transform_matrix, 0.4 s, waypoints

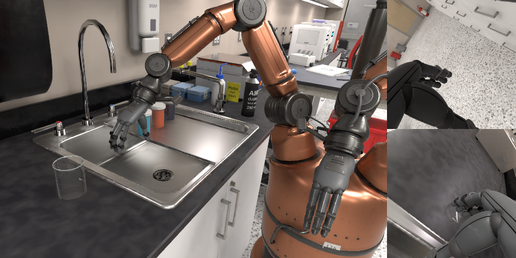R 413 -483 1040, 0 0 -100, 99 -14 0, 81, tips 13 -10 103, 18 89 104, 3 90 105, -11 90 102. L 429 -12 1056, 0 0 -100, -100 0 0, 81, tips 13 10 103, 18 -89 104, 3 -89 105, -11 -90 102. Camera 901 -12 1383, -79 -46 -40, -53 85 6
right matrix: 0.142 0.990 -0.003 0.413 0.990 -0.142 0.003 -0.483 0.002 -0.003 -1.000 1.040; gripper: 0.081; thumb: 0.013 -0.010 0.103; index: 0.018 0.089 0.104; middle: 0.003 0.090 0.105; ring: -0.011 0.090 0.102
left matrix: 0.000 -1.000 0.000 0.429 -1.000 0.000 0.000 -0.012 0.000 0.000 -1.000 1.056; gripper: 0.081; thumb: 0.013 0.010 0.103; index: 0.018 -0.089 0.104; middle: 0.003 -0.089 0.105; ring: -0.011 -0.090 0.102

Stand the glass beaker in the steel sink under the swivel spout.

right matrix: 0.578 0.816 0.005 0.539 0.816 -0.578 -0.001 -0.558 0.002 0.005 -1.000 1.052
left matrix: 0.000 -1.000 0.000 0.429 -1.000 0.000 0.000 -0.012 0.000 0.000 -1.000 1.055
